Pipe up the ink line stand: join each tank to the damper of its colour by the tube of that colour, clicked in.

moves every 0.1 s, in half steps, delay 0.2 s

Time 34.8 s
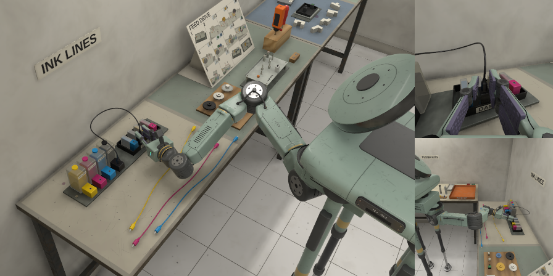C545 R455784532439515578578500562021e556743541

R522484452459522492500e477474477
R515484452455524492500
R509484446452526492500e468498479
R506484444454526494500e467488474
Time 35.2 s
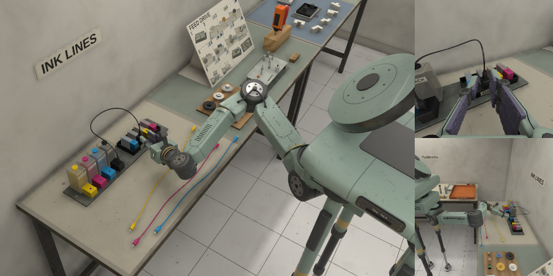C545 R461781522447531579584509554021e553739539

R502482435454524494500e464478467
R501482429454524494500e467474464
R497486424454524494500e462486463
R495488417454524494500e462486460
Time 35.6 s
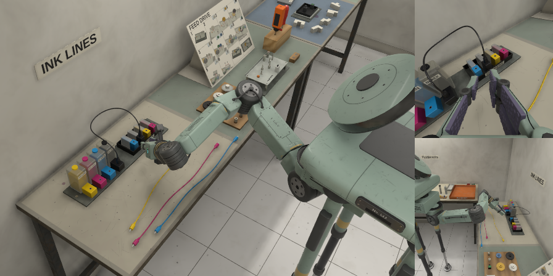C545 R462777510462559571592519533021e547737533

R492492411454524494500e462488460
R491494408454524494500e459500461
R488498401452524492500e462500460
R488502401454524494500e468498462
